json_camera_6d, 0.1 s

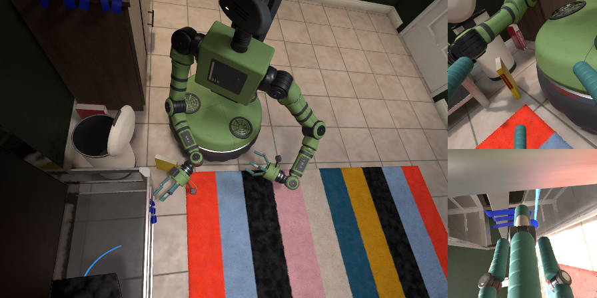R -277 209 995, -66 71 -26, -47 -11 88, 40. L 128 59 1125, -89 -46 7, 45 -81 39, 102. Camera 1318, 21 -39 -90
{"right": {"position": [-0.277, 0.209, 0.995], "rotation": [-0.594, -0.697, -0.402, -0.466, -0.109, 0.878], "gripper": 0.040}, "left": {"position": [0.128, 0.059, 1.125], "rotation": [0.127, -0.376, -0.918, 0.445, -0.805, 0.392], "gripper": 0.102}}

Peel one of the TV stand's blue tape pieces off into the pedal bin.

{"right": {"position": [-0.289, 0.223, 0.989], "rotation": [-0.594, -0.697, -0.402, -0.467, -0.108, 0.878], "gripper": 0.040}, "left": {"position": [0.128, 0.059, 1.125], "rotation": [0.127, -0.376, -0.918, 0.445, -0.805, 0.392], "gripper": 0.102}}
